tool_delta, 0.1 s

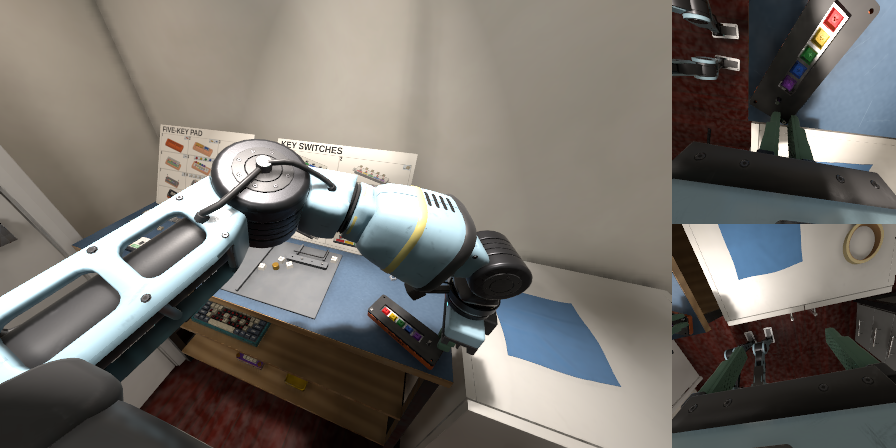R 454 268 80, 0 100 0, 95 0 -32, 110. L 209 434 212, 0 100 0, 42 0 91, 12. Base. Camera 469, 0 60 80, 100 0 0

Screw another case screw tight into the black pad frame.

L500500501500500500488 B500500500
